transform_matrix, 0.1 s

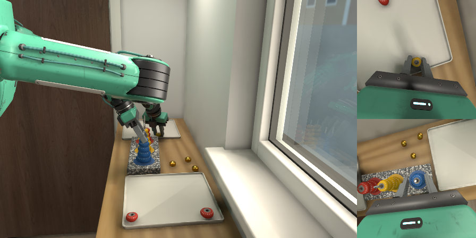R 537 67 125, 47 -12 -87, -24 -97 0, 43. L 680 359 22, 27 32 -91, 77 -63 0, 26. Base. Camera 304 -922 516, 33 89 -30, 94 -34 2
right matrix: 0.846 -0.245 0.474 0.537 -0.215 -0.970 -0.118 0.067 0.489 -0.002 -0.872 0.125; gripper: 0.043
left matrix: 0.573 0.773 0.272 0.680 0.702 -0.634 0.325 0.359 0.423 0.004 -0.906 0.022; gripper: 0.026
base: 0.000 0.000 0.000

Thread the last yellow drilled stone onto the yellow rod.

right matrix: 0.840 -0.253 0.480 0.533 -0.222 -0.967 -0.123 0.067 0.495 -0.003 -0.869 0.159
left matrix: 0.592 0.756 0.279 0.678 0.687 -0.654 0.317 0.354 0.422 0.004 -0.907 0.050; gripper: 0.018
